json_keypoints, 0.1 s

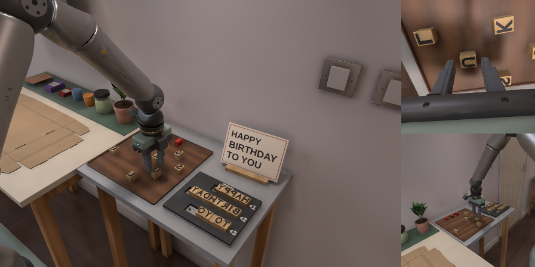R 526 40 49, 0 0 -100, 100 -7 0, 38. Base. Camera 15 -483 645, 68 48 -56, 58 -81 2
{"arm": {"points": [526.1, 39.3, 169.3, 497.1, 41.5, 49.3, 554.9, 37.6, 49.3]}, "base": [0.0, 0.0, 0.000]}

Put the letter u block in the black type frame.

{"arm": {"points": [527.1, 38.9, 154.8, 497.9, 40.8, 34.8, 555.8, 37.4, 34.7]}, "base": [0.0, -0.2, 0.000]}
